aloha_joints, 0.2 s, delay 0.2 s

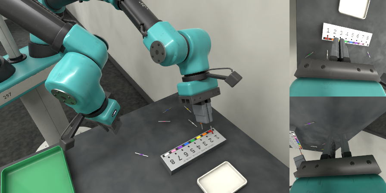R joints -10 50 87 -3 41 95, 701 -114 73, 4 31 -95, -99 -11 -8, 17. L joints -14 70 48 -8 36 -9, 899 28 81, 43 -32 -84, -44 -89 12, 2. Camera 995 -351 467, -46 62 -64, 83 56 -6
[-0.240, 1.226, 0.843, -0.146, 0.635, -0.164, 0.02, -0.177, 0.875, 1.517, -0.057, 0.712, 1.657, 0.18]

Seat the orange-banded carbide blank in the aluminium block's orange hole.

[-0.255, 1.280, 0.796, -0.330, 0.653, -0.068, 0.00, -0.174, 0.865, 1.544, -0.072, 0.700, 1.680, 0.18]
